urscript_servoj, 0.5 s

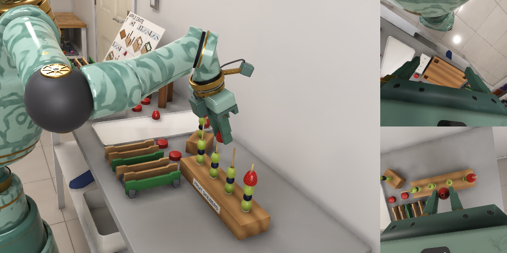R joints 115 116 -104 121 102 -92 -127, 314 -563 192, 36 -14 -92, -34 -94 1, 27. L joints 124 41 -92 143 147 -100 131, 255 138 282, 0 0 -100, 0 100 0, 110. Torso joints 365. Base. Camera -282 -969 548, 69 58 -43, 67 -74 8
servoj([2.0013, 2.0251, -1.8134, 2.1157, 1.7762, -1.6059, -2.2121]) # right
rq_move(193) # right
servoj([2.1558, 0.7199, -1.6080, 2.5044, 2.5570, -1.7470, 2.2887]) # left
rq_move(0) # left
set_torso([0.365])
set_base([0.000, 0.000, 0.0000])

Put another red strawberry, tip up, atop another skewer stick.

servoj([2.0038, 1.9900, -1.8251, 2.0369, 1.7754, -1.5756, -2.2652]) # right
rq_move(198) # right
set_base([0.000, 0.000, 0.0003])
